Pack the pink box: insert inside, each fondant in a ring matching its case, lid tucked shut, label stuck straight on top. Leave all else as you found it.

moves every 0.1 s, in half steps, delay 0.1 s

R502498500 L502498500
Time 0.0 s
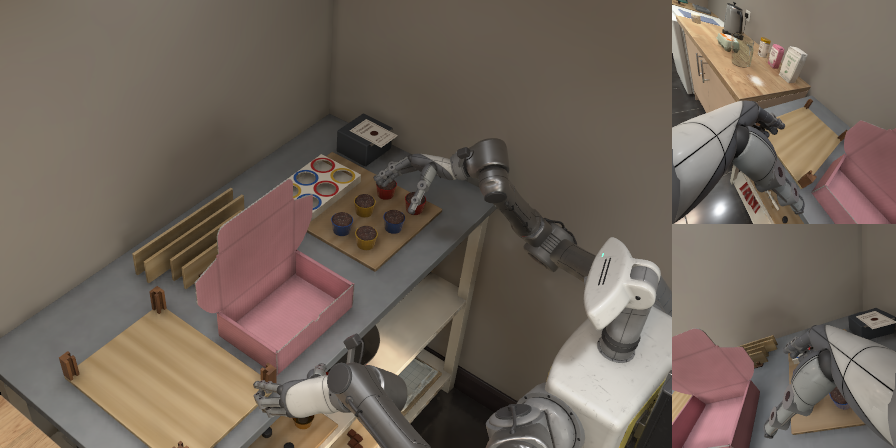C542 R543820631432557454444499583104t509490633i525612635m507613635r489613631e644864637 L488821495476559577590484540103t509510633i525388635m506387635r489387631e563772392

R502496500 L502494500
R504488499e500490500 L504486499e494490501
R504476499e500478500 L504476499e494478501
R504464499e500466500 L504464499e494466501
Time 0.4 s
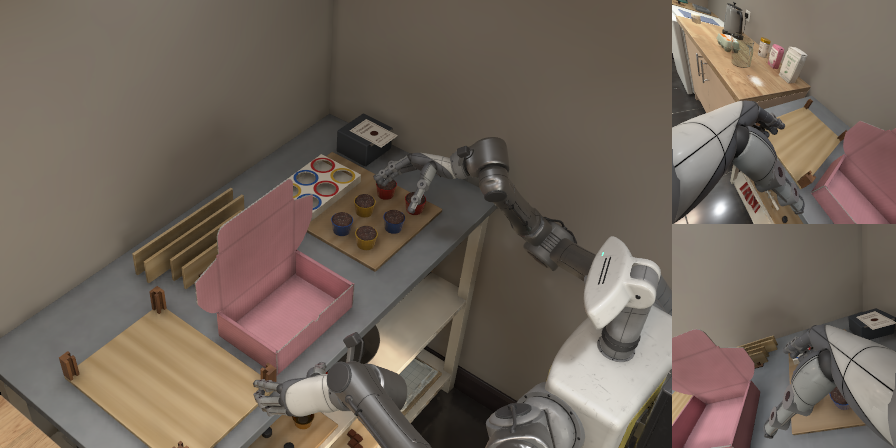C542 R543817630432557454444499583104t509490633i525612635m507613635r489613631e644862637 L488819496476559577590484540103t509510633i525388635m506387635r489387631e563770392

R502456500e498458500 L504456499e494462501
R502446501e496450501 L502444500e496456501
R504444501e496448501 L502442500e496454501
R504446499e498450500 L502446500e496454501
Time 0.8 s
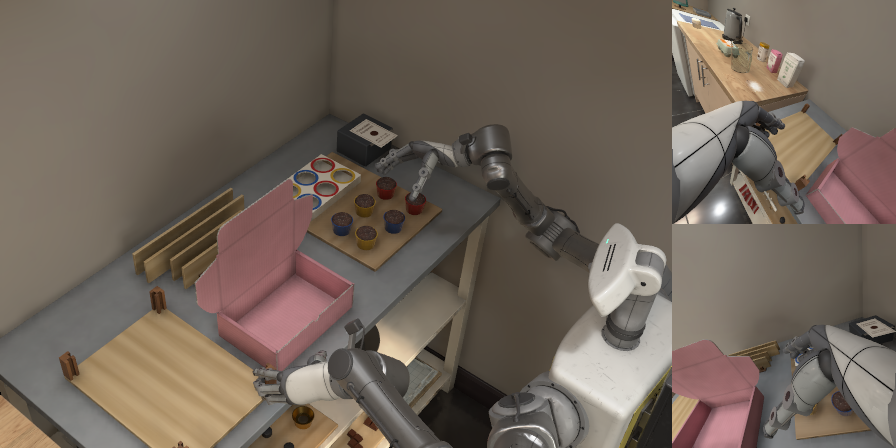C542 R543807631432557454444500583104t509490633i525612635m507613635r489613631e644852637 L488808495476559577590484540103t509510633i525388635m506387635r489387631e563761391

R504452499e498454500 L504452499e494456501
R502454500e500456500 L504454499e494456501
R502454500e500456500 L504454499e494456501
R502452500e500456500 L502452500e494456501
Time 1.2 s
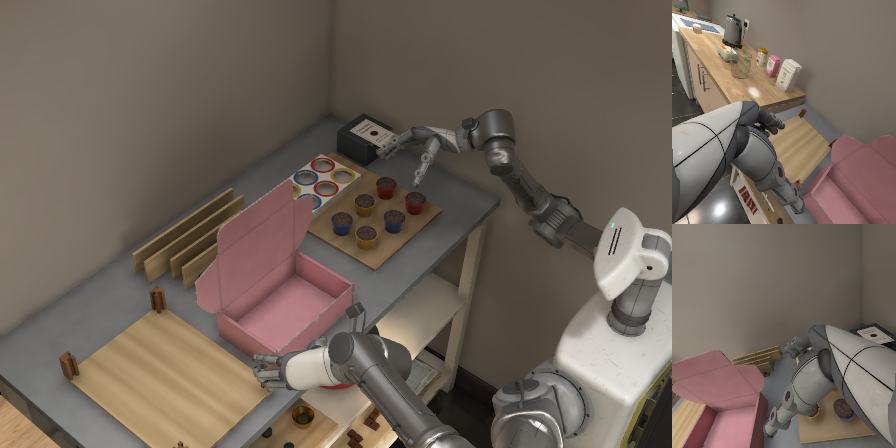C542 R543798630432557454444500583104t509490633i525612635m507613635r489613631e644843637 L488799495476559577590484540103t509510633i525388635m506387635r489387631e563751391

R504454501e500458498 L502454500e492456502
R504452501e500456498 L504452501e494456501
R504454499e500458500 L504454501e494456501
R502454500e500456500 L504454499e494458501
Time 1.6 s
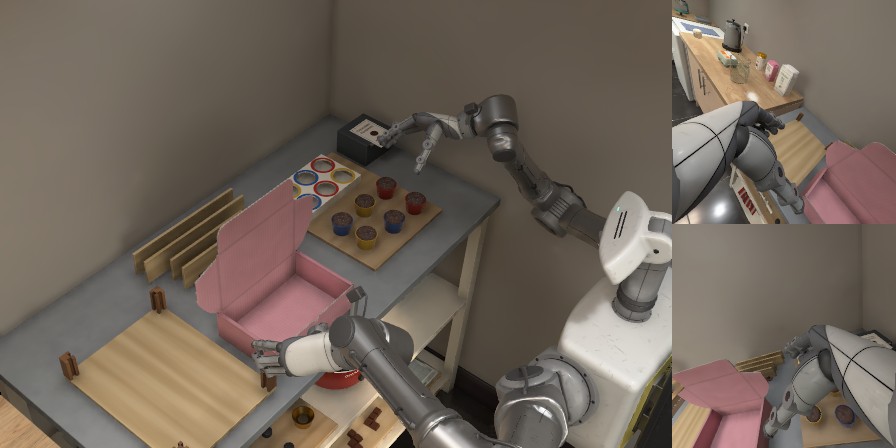C542 R543788630432557454444499583104t509490633i525612635m507613635r489613631e644833637 L488790496476559577590484540103t509510633i525388635m506387635r489387631e563742392

R502456500e500458500 L502456500e494458501
R504456499e500458500 L504456499e494460501
R504458499e500462498 L504458499e494460501
R504458501e500460498 L504456499e492458502
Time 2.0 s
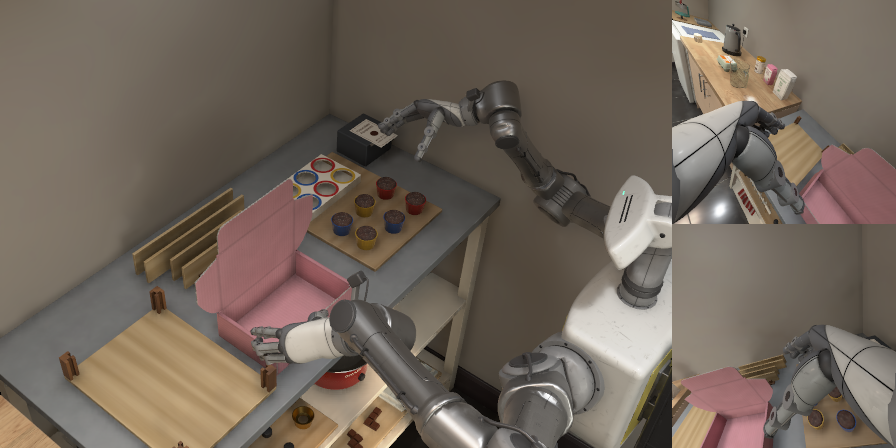C542 R543779630432557454444499583104t509490633i525612635m507613635r489613631e644825637 L488780495476559577590484540103t509510633i525388635m506387635r489387631e563733391

R502454501e500456498 L502454500e492456502
R502452500e500454500 L502452500e492456502
R504456499e502458500 L504456499e492456502
R504466499e505466497 L504464499e490458502
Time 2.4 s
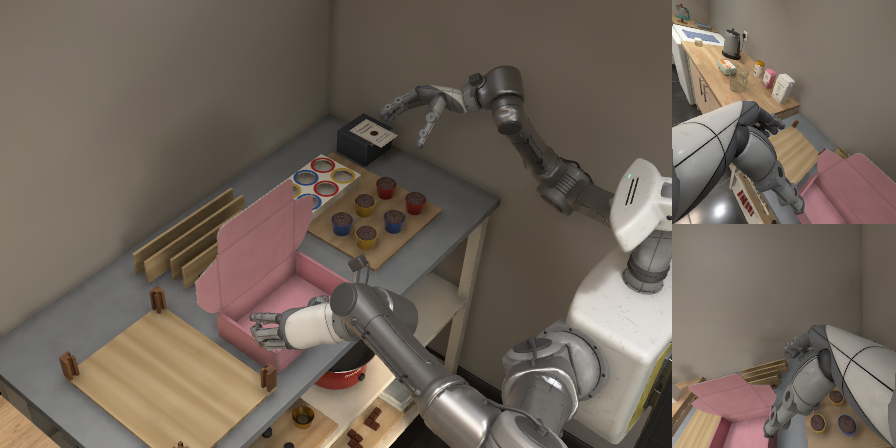C542 R543771630432557454444499583104t509490633i525612635m507613635r489613631e644816637 L488772495476559577590484540103t509510633i525388635m506387635r489387631e563724391

R504478501e503478497 L504476501e490472502
hold
hold
hold
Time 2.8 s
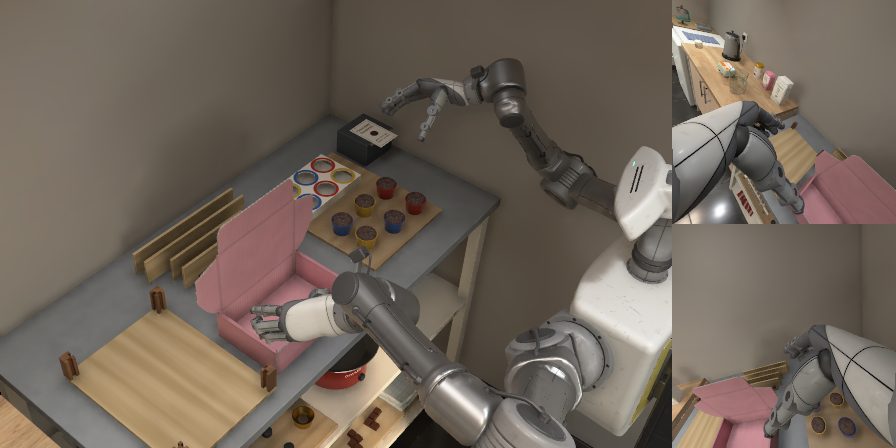C542 R543768631432557454444499583104t509490633i525612635m507613635r489613631e644813637 L488770496476559577590484540103t509510633i525388635m506387635r489387631e563720392

hold
hold
B500501501
B504508504
B512520512
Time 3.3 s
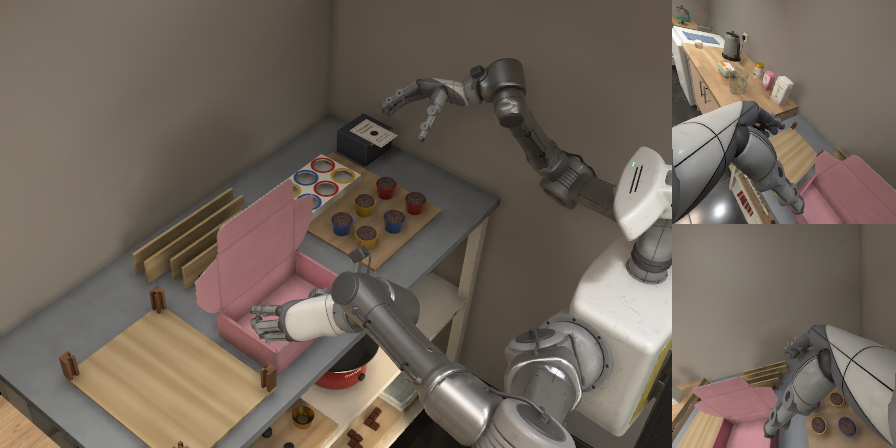C542 R543768630432557454443499582104t509490633i525612635m507613635r489613631e643813636 L488769495476559577590484540103t509510633i525388635m506387635r489387631e562720391

B520534520
B525544526
R485500489 B527550529
L498500492 B527550530
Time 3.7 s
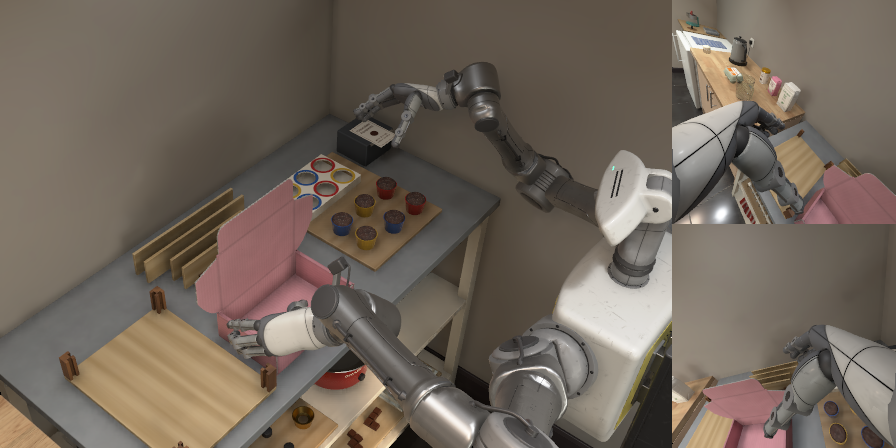C542 R519769619435557450439500579104t509490633i525612635m507613635r489613631e615813630 L473770481472559575588484545103t509510633i525388635m506387635r489387631e551720379

B524545527
B519534520
B512521512
hold
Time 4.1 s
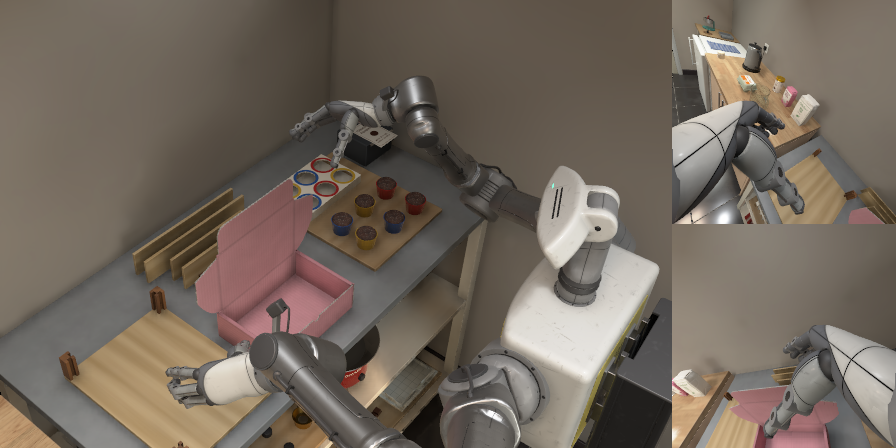C542 R492768602439557446433499575104t509490633i525612635m507613635r489613631e592813622 L455770461467559574585484551103t509510633i525388635m506387635r489387631e544720368

hold
hold
hold
hold
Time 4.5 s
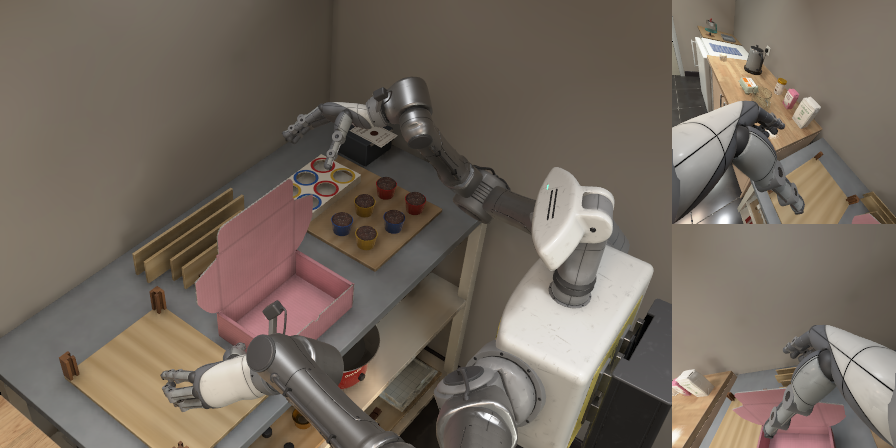C542 R493768603438556445433499574104t509490633i525612635m507613635r489613631e592813622 L457769462466559573584485551103t509510633i525388635m506387635r489387631e543720368

hold
hold
hold
hold
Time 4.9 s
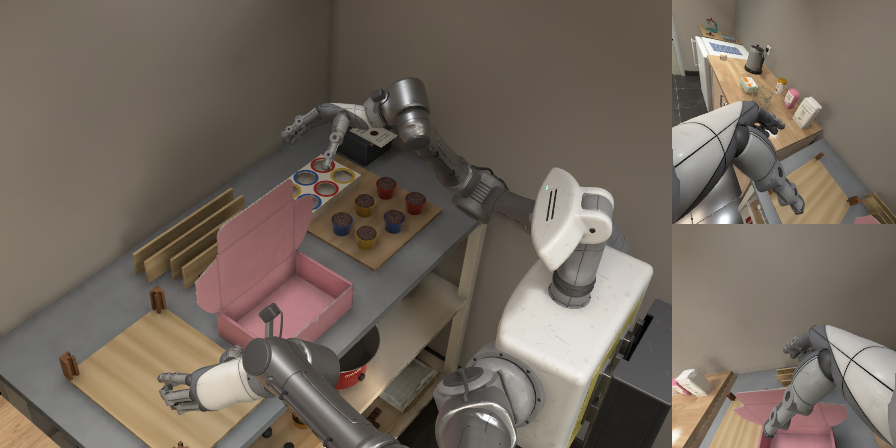C542 R491768602439557445433499574104t509490633i525612635m507613635r489613631e591813622 L455770461466559573584484551103t509510633i525388635m506387635r489387631e543720368

Lm500501500
Li498500500m499513501r500507501
Li495500500m499546486r499535497
Li493500500m499558464r500565471
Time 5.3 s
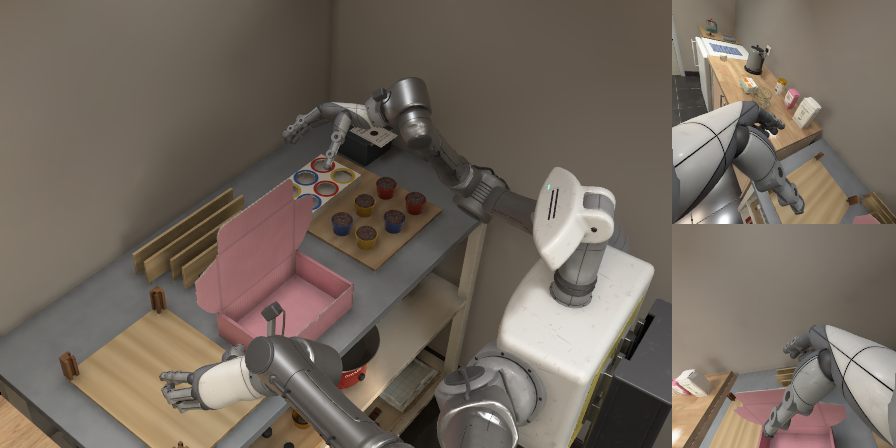C542 R492768602439557445433499574104t509490633i525612635m507613635r489613631e591813622 L455769461466559573584484551097t509510633i523388635m506405635r488398632e543720368

Li494500500m501548451r500559448
Li496500500m501522462r503532446
Lm501506483r501507467
Lm501502492
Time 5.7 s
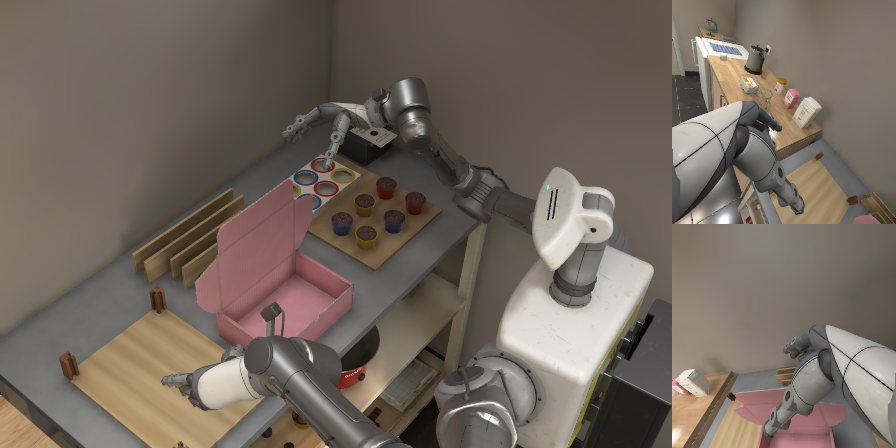C542 R492768602439557445433499574104t509490633i525612635m507613635r489613631e591813622 L455769461466559573584484551074t509510633i517388634m506452587r489456579e543720368

Lm500500495r500500496
Rm500499500
Ri498500500m499487501r500493501
Ri495500500m498454486r499465497
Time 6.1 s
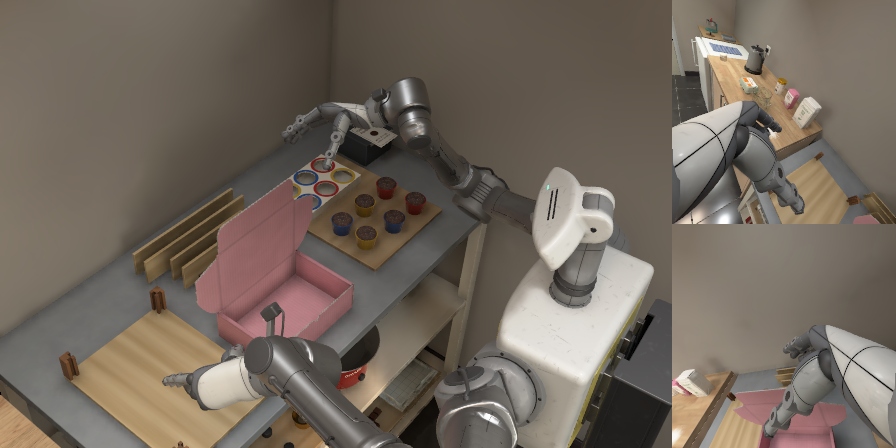C542 R492768602439557445433499574104t509490633i525612635m507612635r489613631e591813622 L455769461466559573584484551073t509510633i516390635m507453581r489456571e543720368

Ri493500499m499442464r500435471
Ri494500499m501452451r500442448
Rm502478462r503468445
Rm501494482
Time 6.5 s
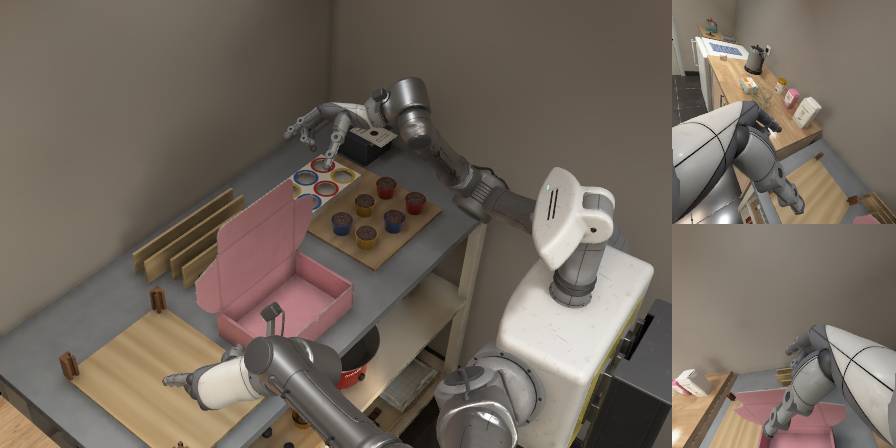C542 R492768602439557445433499574075t509490633i518612634m506550595r489546593e591813622 L455769461466559573584484551073t509510633i516390635m506453581r489456571e543720368

Ri499500500m501498492
Rm500500495
hold
Rr500500499
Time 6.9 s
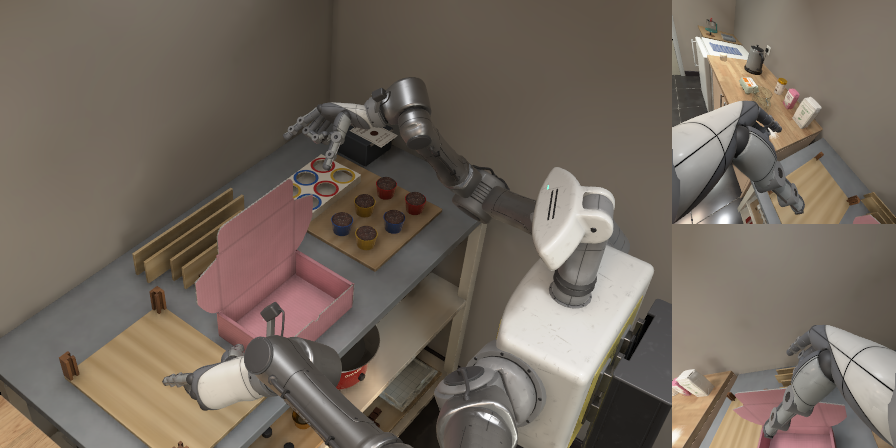C542 R492768602439557445433499574074t509490633i516612634m507547581r490544572e591813622 L455769461466559573584484551073t509510633i516390635m506453581r489456571e543720368

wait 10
R504500501t500502501i500498501 L502498501502500500500t500498501i500501500
R507504504502500500500t501506501i500491502 L505498513507500496500t501494501i500504501
R511510512506500501500t501509500i500488501 L508496527515502492500t502491501i500506501
R515518519510500500500t502510500i500487500 L513492544525504486500t502490500i500506499
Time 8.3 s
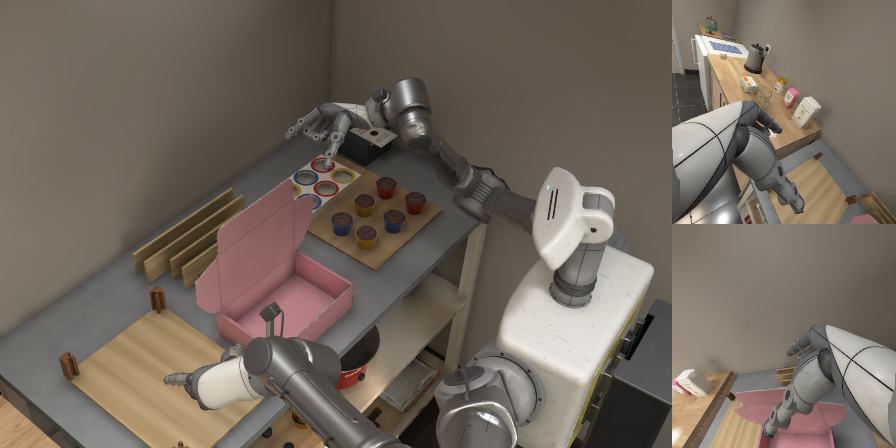C542 R492769602439558446433499574068t509493634i516606636m507547580r490544571e593813622 L456769463467557575584481551067t509507634i517395636m506453581r489456571e541721368

R521528526514498499500t501507500i500490499 L515490556532504480500t501493500i499505499
R526534531518498498500i500496500 L518486568541504474500i500503498
R532540538520498499500t501502498i500495500 L520480577548504470500t501498498i500504499
R534542539522498499500t501505499i500496500 L522470583557502464500t501494500i500507500
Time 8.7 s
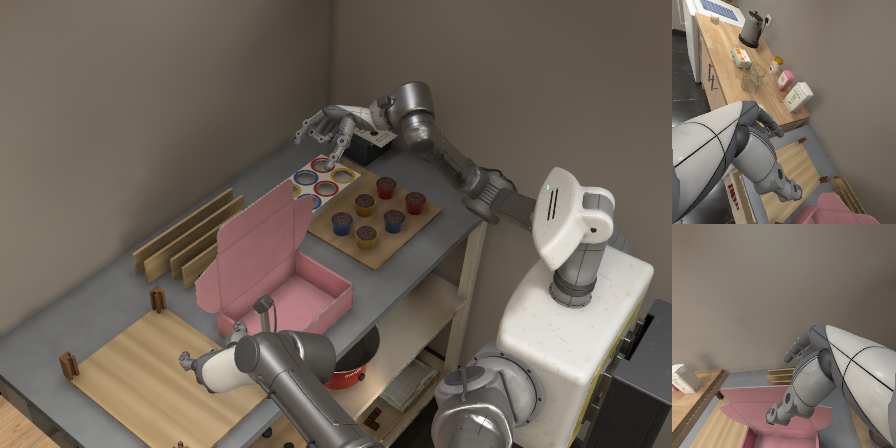C542 R496775608440564452432491573053t511502634i516595635m507547580r490544571e601816624 L459767475477541588580457541054t511498634i516402636m506453581r489456571e532726368

R534542539522498499500t501505500 L523462587562502457500t502491500i500510500
R532542540522498499500t501506500 L520454586565502452500t502490500i500505500
R532544540522498499500i500497500 L516448578566500449500t501491500i500504500
R532544540522498499500t500508500i500492500m500500498r500500498 L510444570566498447500t501496500i500504500
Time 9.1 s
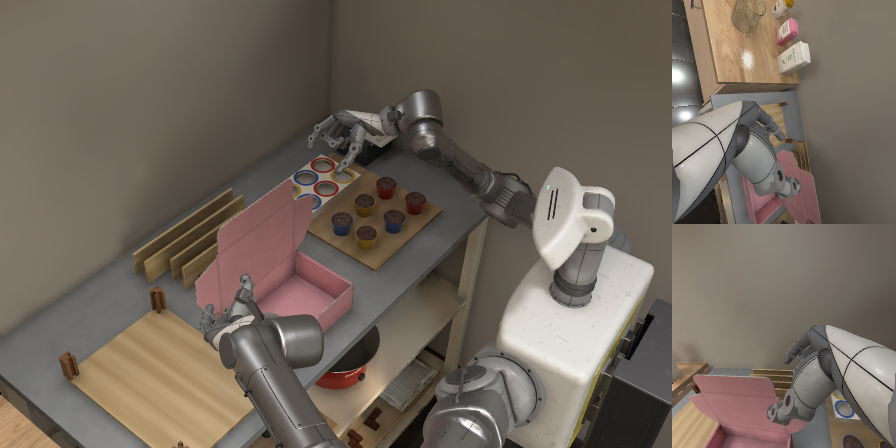C542 R502785617441571462431480570045t512508634i516591635m507547580r490544571e612820625 L462757493485506599561422514040t512488634i516411636m506453581r489456571e520733370

R533542537522498499500t500502500i500501500m500499500r500499500 L506442560563498444500t500501500i500501500
R533542537520498499500i500503500 L497440550562498442500t500492499i501510499m500500498r500500499
R532542538520500499500m500500501r500500501 L489440542560496443500t500502500i500501500m500500499r500501500
R532544540522500499500 L482442535558496441500t500498500
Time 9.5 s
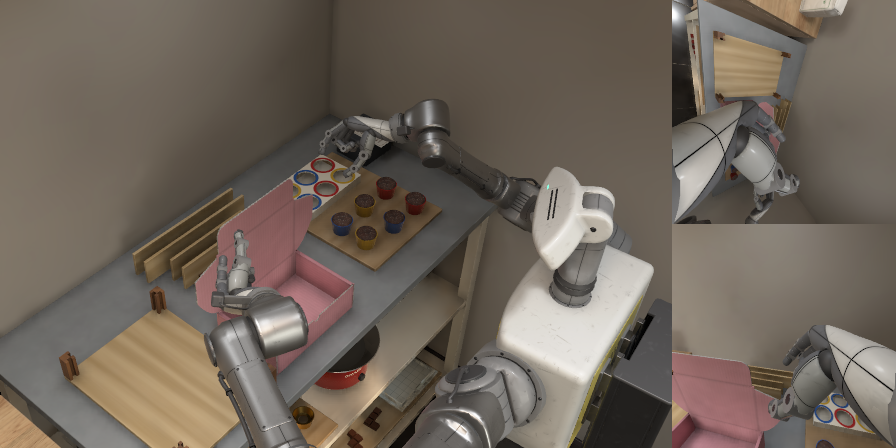C542 R508794625442577472430470565041t512511634i516590635m507547580r490543571e623824625 L462744505477470593526406476032t513483634i517417635m506453580r489456571e510739373

R532544538522498497500 L476444528558496439500m500500501r500500501
R532544538522498497500 L468452520555494438500
R532544538522498499500 L460458514555494436500
R532544538522498499500 L452464507552494434500
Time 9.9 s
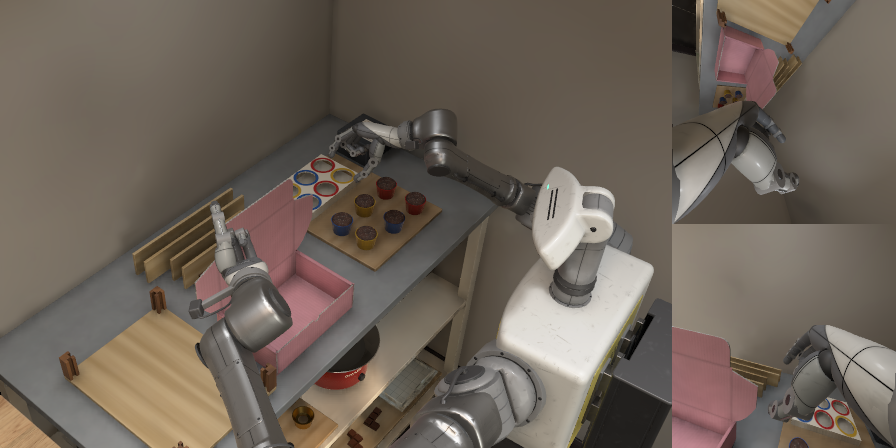C542 R515804634443581484429462559042t512511634i516591635m507547580r490544571e634826623 L455733510456452576489419442034t513484634i516415636m506453580r489457572e501747377

R532544538522498499500 L445472501552494434500
R532544538522500499500 L442480497550492435500
R532546538522500499500 L439490494550492433500
R532546538522498499500 L437500494547494431500
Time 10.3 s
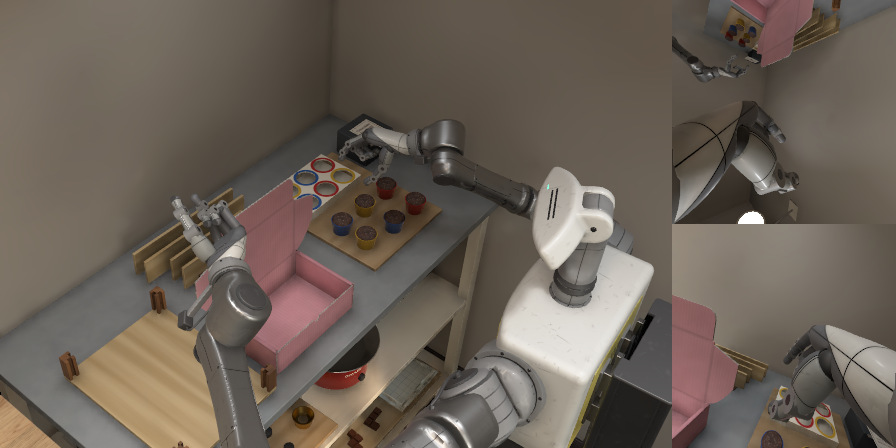C542 R521813642444583497428454552042t512511634i516591635m507547580r490544571e644829621 L442728509430455556462457418034t513484634i516415636m506453580r489456572e493760381

R532546538522498499500 L435510493545494430500
R532544538522498499500 L434520491543494430500
R532544538522498499500 L434528491543494430500
R531542536520498499500 L437540492543494430500
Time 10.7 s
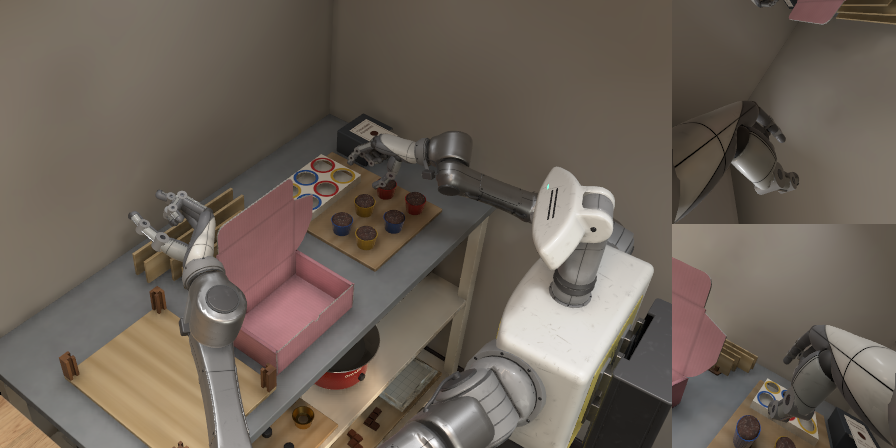C542 R527822651445583509427447542042t512511634i516591635m507547580r490544571e653831617 L427732507412480542456507411034t513484634i516415636m506453580r489456572e487773387

R528540532518500498500 L439550494541494429500
R525534527516500498500 L441562495538494427500
R520528522514500499500 L446568496538494427500
R514520517512500499500 L451578501536494426500
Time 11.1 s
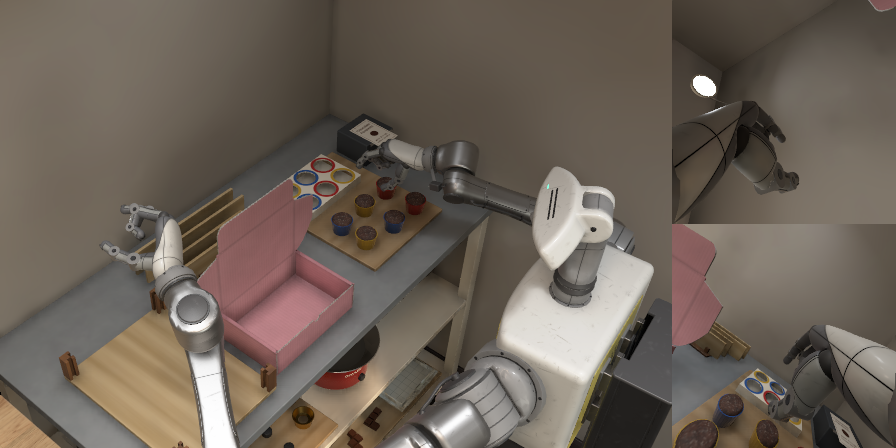C542 R532830658446582519426443535042t512511634i516591635m507547580r490544571e658832615 L414745506409516538474551418034t513484634i516415636m506453580r489456572e484785393

R511514512508500500500 L458584504536494426500
R508506506 L465590506534494426500
L474596510533496424500
R502498500 L481600515532496425500
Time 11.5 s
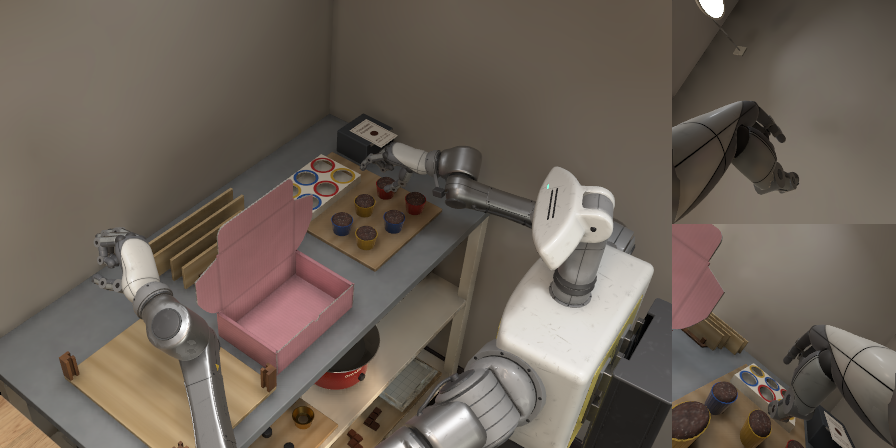C542 R534833660446581523426441532042t512511634i516591635m507547580r490544571e659833614 L406764508426550544511574434034t513484634i516415636m506453580r489456572e482795399

L490604519529496423500
L499606523527496424500
L510606524527498424500
L521606530527498422500
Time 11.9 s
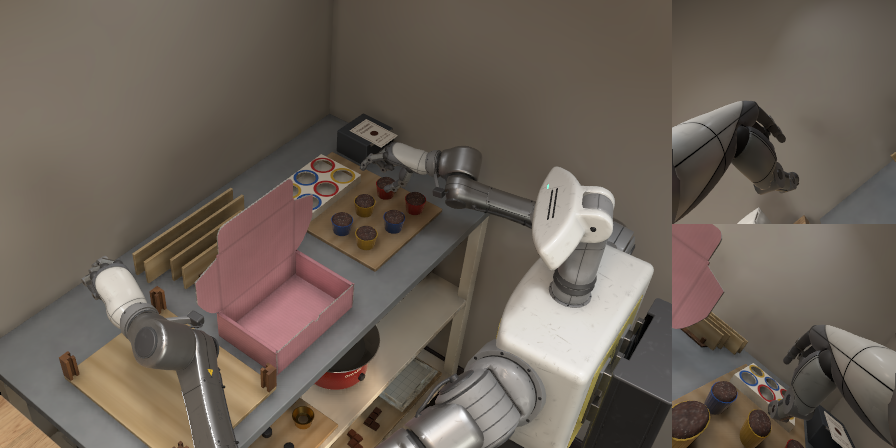C542 R533833660446581523426441532042t512511634i516591635m507547580r490544571e659833614 L405787513459572556553569450034t513484634i516415636m506453580r489456572e483805403

L528604530525498422500
L535594533520500427500
L538582532517502434500
L542568529515502441500
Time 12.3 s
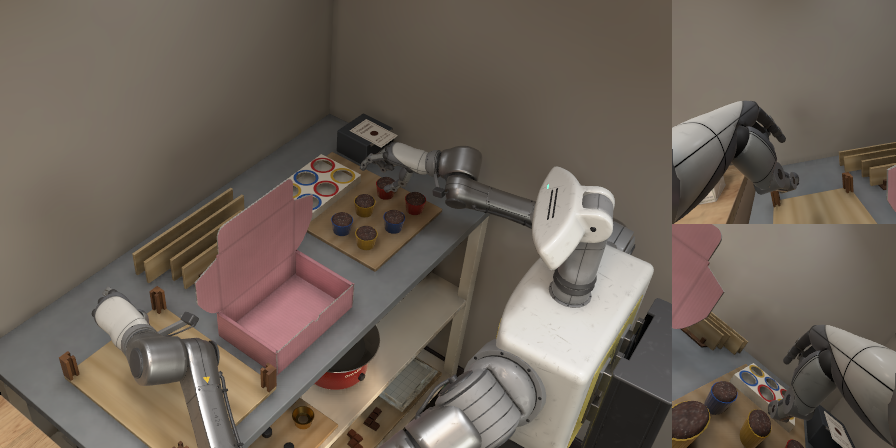C542 R533833660446581523426441532042t512511634i516591635m507547580r490544571e659833614 L413808520499573569583539460034t513484634i516415636m506453580r489456572e484813408

L541558525512502448500
L538546522510502455500
L533538517508502463500
L526528514508502471500
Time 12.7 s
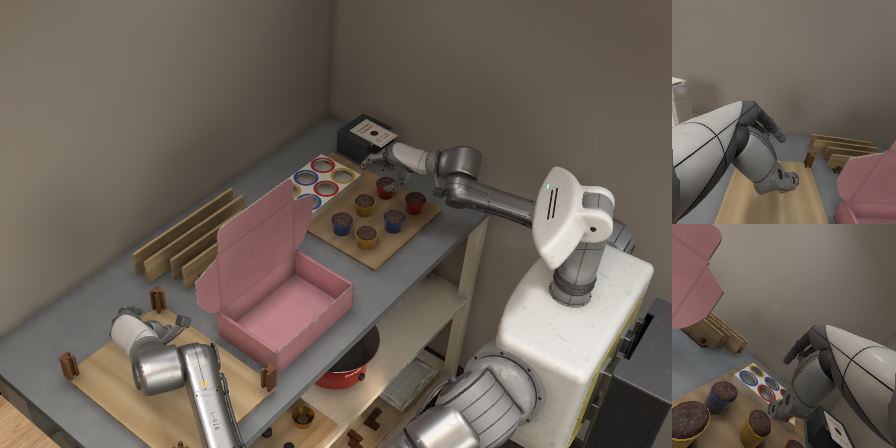C542 R533833660446581523426441532042t512511634i516591635m507547580r490544571e659833614 L422820526524562575592511461034t513484634i516415636m506453580r489456572e485817410

L521520509505502478500
L512510505
hold
L502498500500500500500
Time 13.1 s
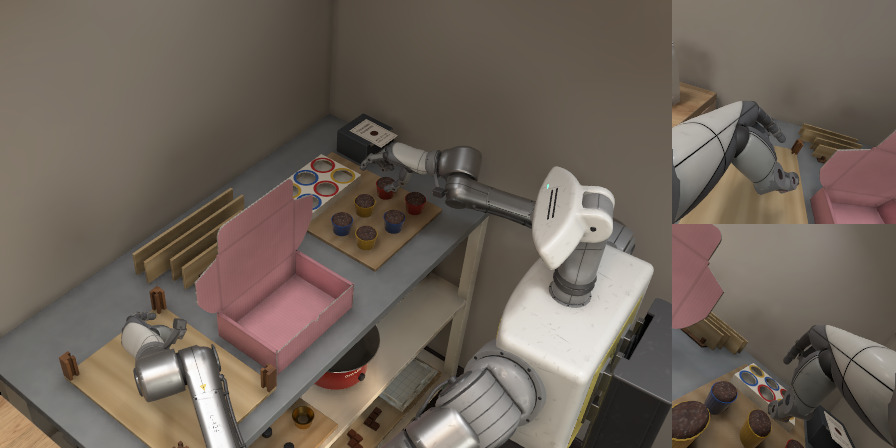C542 R533833660446581523426441532042t512511634i516591635m507547580r490544571e659833614 L425823528532556576592500461034t513484634i516415636m506453580r489456572e486819411

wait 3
R501496498 L503496497
hold
R503496497
L501498498
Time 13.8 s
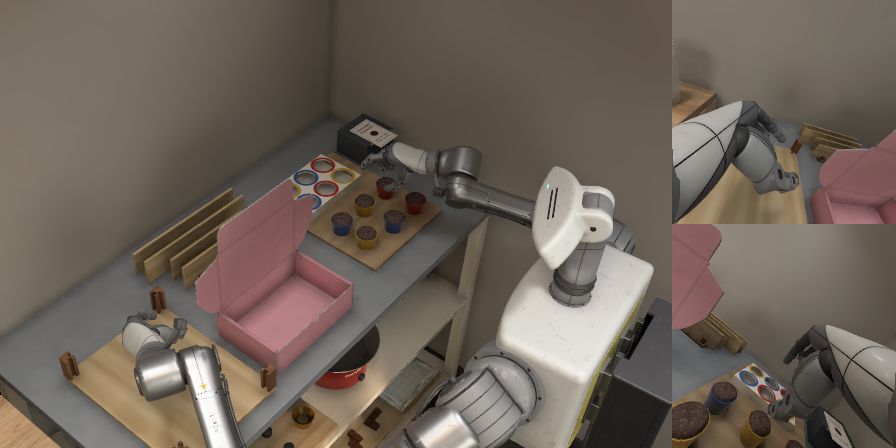C542 R533833660446581523426441532042t512511634i516591635m507547580r490544571e659833614 L425823528532556576592500461034t513484634i516415636m506453580r489456572e486819411

R501498498
hold
Re488512495
Re475534479
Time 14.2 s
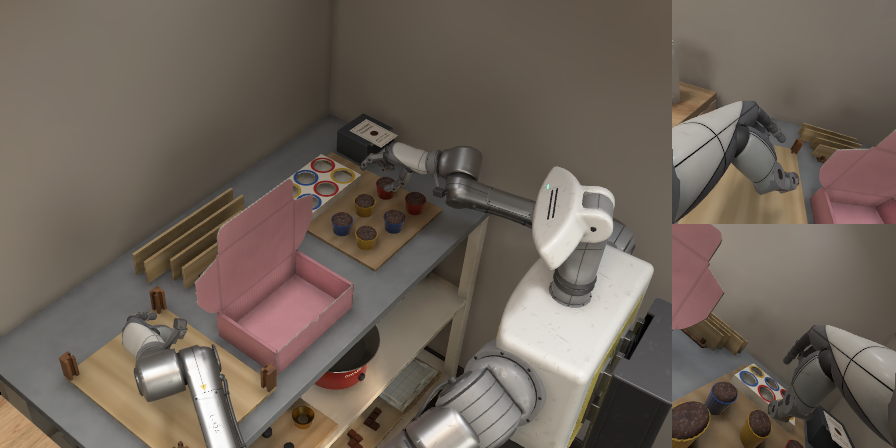C542 R534833660446581523426441532042t512511634i516591635m507547580r490544571e659833613 L425823528532556576592500461034t513484634i516415636m506453580r489456572e486818411

Re459552466
Re449560459
Re442560456 L501498498
Re436556456
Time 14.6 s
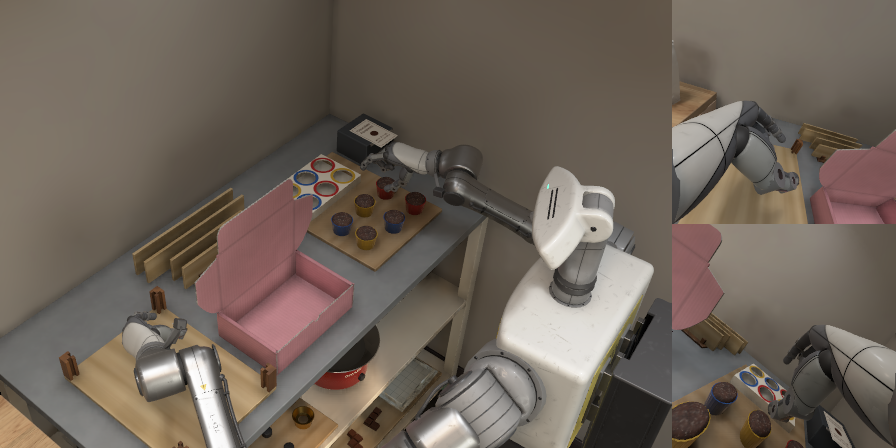C542 R534833660446581523426441532042t512511634i516591635m507547580r490544571e651845605 L425823528532556576592500461034t513484634i516415636m506453580r489456572e486818411

Re449540465
hold
hold
hold
